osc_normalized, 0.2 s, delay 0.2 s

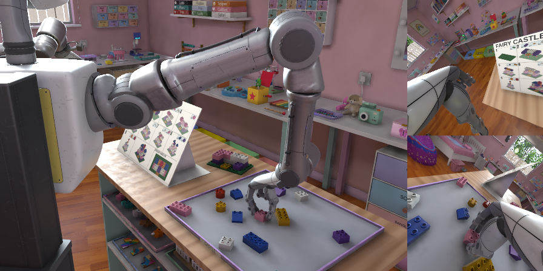R 227 -563 30, 0 0 -100, 61 80 0, 31, tips 14 23 134, 25 69 136, 6 72 135, -11 44 71. L 552 107 315, 0 0 -100, -100 0 0, 104, tips 9 10 133, 25 -112 135, 6 -113 135, -11 -113 131. Base. Camera -726 -490 634, 93 10 -36, 10 -99 0

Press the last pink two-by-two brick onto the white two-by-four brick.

[0.000, -0.003, 0.082, 0.000, 0.000, 0.000, 0.79, 0.021, 0.186, -0.069, -0.014, -0.073, -0.030, -0.003, -0.087, -0.036, 0.000, 0.000, -0.019, 0.000, 0.000, 0.000, 0.000, 0.000, 0.000, -1.00, 0.000, 0.000, 0.000, 0.000, 0.000, 0.000, 0.000, 0.000, 0.000, 0.000, 0.000, 0.000, 0.000, 0.000, 0.000]
